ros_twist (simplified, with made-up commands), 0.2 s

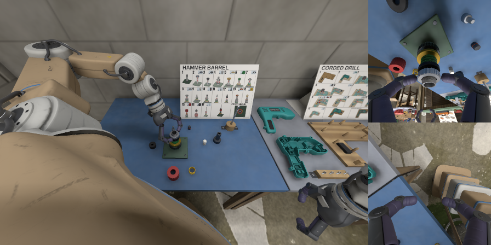R 342 -158 100, 0 0 -100, -99 -12 0, 46, tips 0 -32 130, 0 31 131. L 285 297 103, 10 -46 -88, 98 21 0, 45, tips 0 30 130, 0 -32 131. Base. Head 43 48. Camera 78 55 541, 49 46 -74, 68 -74 0

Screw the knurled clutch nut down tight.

right_twist: {linear: {x: 0.000, y: 0.000, z: 0.000}, angular: {x: 0.00, y: 0.00, z: 0.00}}
right_gripper: {position: 0.046}
right_thumb: {thumb_x: 0.000, thumb_y: 0.000, thumb_z: 0.000}
right_index: {index_x: 0.000, index_y: 0.000, index_z: 0.000}
left_twist: {linear: {x: 0.001, y: 0.001, z: 0.002}, angular: {x: 0.03, y: 0.04, z: 0.04}}
left_gripper: {position: 0.046}
left_thumb: {thumb_x: 0.000, thumb_y: 0.005, thumb_z: -0.001}
left_index: {index_x: 0.000, index_y: 0.000, index_z: 0.000}
cmd_vel: {linear: {x: 0.000, y: 0.000}, angular: {z: 0.00}}
head: {pan: 0.00, tilt: 0.00}
